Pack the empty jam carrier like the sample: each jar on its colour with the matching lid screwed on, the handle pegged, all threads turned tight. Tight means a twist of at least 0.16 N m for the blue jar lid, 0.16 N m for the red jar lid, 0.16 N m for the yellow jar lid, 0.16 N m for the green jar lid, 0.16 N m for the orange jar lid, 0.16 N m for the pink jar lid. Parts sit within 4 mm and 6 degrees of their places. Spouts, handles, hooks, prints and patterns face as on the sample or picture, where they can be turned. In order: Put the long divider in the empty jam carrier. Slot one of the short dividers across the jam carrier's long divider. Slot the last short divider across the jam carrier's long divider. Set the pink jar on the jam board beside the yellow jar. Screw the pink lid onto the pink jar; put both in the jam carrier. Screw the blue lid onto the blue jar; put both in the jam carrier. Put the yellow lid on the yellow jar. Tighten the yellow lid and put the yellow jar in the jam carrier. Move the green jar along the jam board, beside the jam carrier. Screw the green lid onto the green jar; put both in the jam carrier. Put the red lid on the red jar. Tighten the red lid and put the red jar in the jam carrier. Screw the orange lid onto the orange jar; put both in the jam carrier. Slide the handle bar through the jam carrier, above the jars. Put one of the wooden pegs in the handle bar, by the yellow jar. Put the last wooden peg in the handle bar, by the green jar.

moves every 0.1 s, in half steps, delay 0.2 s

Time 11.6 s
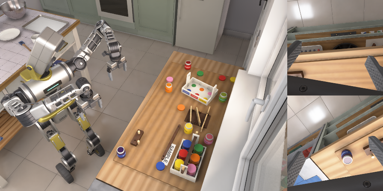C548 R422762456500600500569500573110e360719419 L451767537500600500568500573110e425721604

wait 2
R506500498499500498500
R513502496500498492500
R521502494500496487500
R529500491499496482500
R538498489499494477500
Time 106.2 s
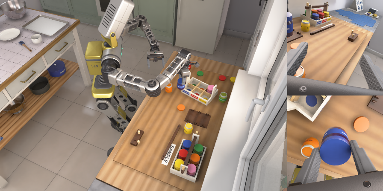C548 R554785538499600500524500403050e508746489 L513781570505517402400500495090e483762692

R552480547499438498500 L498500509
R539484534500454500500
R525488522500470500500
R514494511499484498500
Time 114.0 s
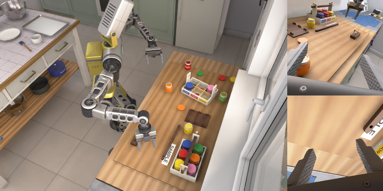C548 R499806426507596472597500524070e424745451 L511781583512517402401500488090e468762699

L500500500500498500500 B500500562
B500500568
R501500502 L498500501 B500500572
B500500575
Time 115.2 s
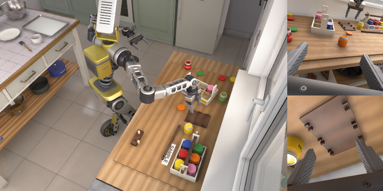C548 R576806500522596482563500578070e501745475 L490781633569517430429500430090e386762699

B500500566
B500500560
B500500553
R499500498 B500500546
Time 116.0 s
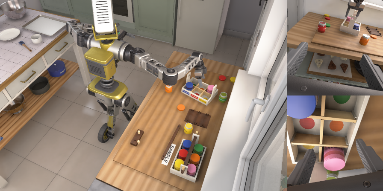C548 R594806558527596491531500595070e533745508 L466781652590517459459500409090e345762676

R501500496 L502500499500502500500 B501500505
B506500500
L500500500 B515500500
B526500500
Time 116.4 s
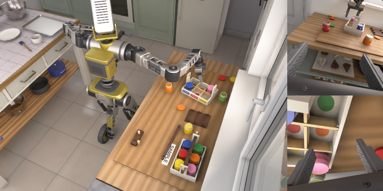C548 R595806566528596493526500596070e536745513 L463781653591517463462500407090e341762673

B536500500
B544500500
B551500501
B558500501
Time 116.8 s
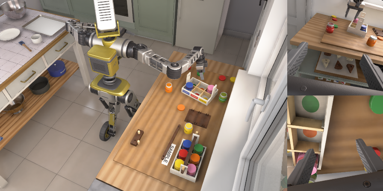C548 R599806575528596493526500596070e540745522 L467781663591517462462500408090e345762682

B562500501
B565500500
B567500500
B567500500
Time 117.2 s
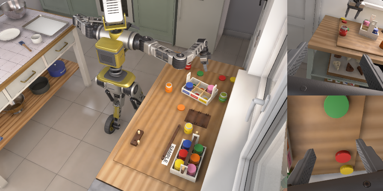C548 R609806598528596493526500597070e550745545 L477781685591517463462500407090e355762704

B565500501
B562500501
B557500500
B551500500
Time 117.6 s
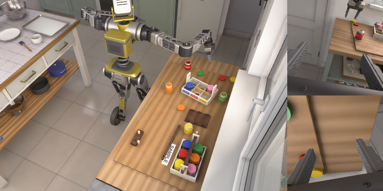C548 R621806625528596493526500597070e562745572 L489781713591517463462500407090e367762731

B544500500
B536500501
B526500500
B516500500
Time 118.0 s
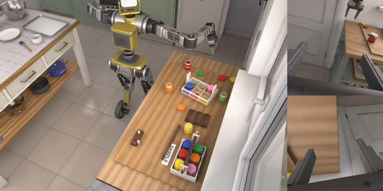C548 R630806644528596493526500597070e571745593 L497781732591517463462500407090e377762752

B506500499
B500500489
B499500474
R499500498 B500500464
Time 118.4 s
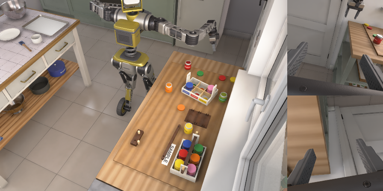C548 R634806654528596492526500597070e575745601 L502781741591517463462500407090e380762760

B501500467
R500500500 B501500482
R501500502
hold
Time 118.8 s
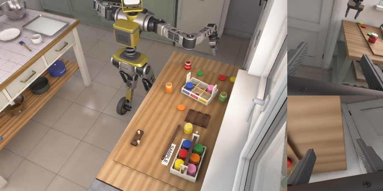C548 R632806640527596490534500594070e568745591 L507781737588517456455500411090e389762767

hold
hold
R508500477500504500500
R519500451500508500500
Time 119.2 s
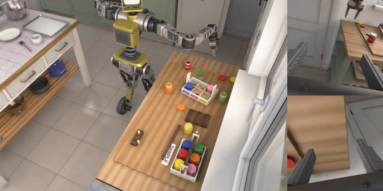C548 R632806637527596490535500594070e568745590 L509781737587517454453500412090e389762768

R532500417500514500500
R541500392500518500500e478500483
R544500381500520500500e484504488
R544500381500520500500e494506495
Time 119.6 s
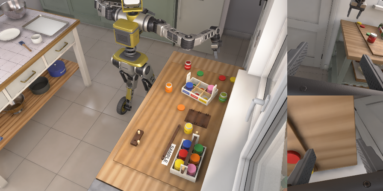C548 R636806627526596488541500591070e565744589 L509781737587517454453500412090e389762768

R544500381500520500500e502506501
R543500385499520498500e508506506
R537500399498518499500
R532500417498514501500
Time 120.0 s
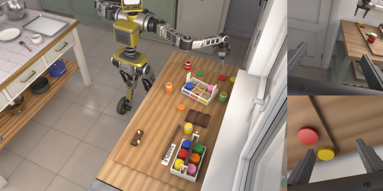C548 R645806601524596485554500584070e564745587 L509781737587517454453500412090e389762768

R523500443500510500500
R513500467499506498500
R506498486
hold
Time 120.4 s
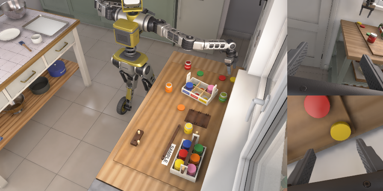C548 R652806582522596483563500577070e568746590 L509781737587517454453500412090e389762767

hold
hold
hold
hold
